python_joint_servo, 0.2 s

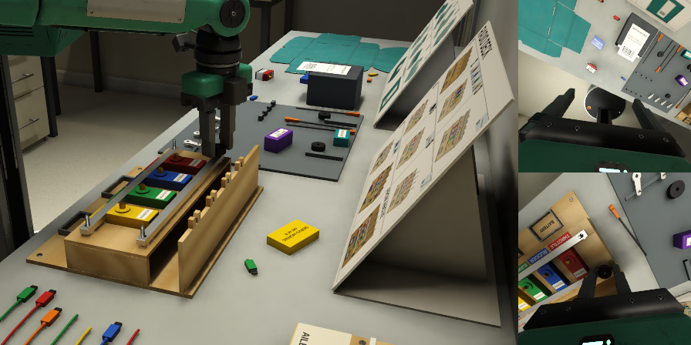R joints 114 80 -121 114 -90 81 -109, 474 -458 77, 0 0 -100, 62 79 0, 32. L joints 117 31 -95 95 -66 97 -115, 563 111 318, 0 0 -100, 0 -100 0, 110. Torso joints 556. Base. Camera 526 -1298 431, 2 90 -43, 100 0 3
right.servo_j([1.985, 1.396, -2.109, 1.996, -1.564, 1.420, -1.898])
right.gripper.move(0.032)
left.servo_j([2.041, 0.532, -1.652, 1.656, -1.155, 1.694, -2.008])
left.gripper.move(0.110)
torso.move(0.556)
base.move(0.000, 0.000, 0.000)

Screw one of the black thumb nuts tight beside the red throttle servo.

right.servo_j([1.980, 1.399, -2.101, 1.997, -1.567, 1.422, -2.426])
left.servo_j([2.042, 0.532, -1.652, 1.655, -1.154, 1.695, -2.008])
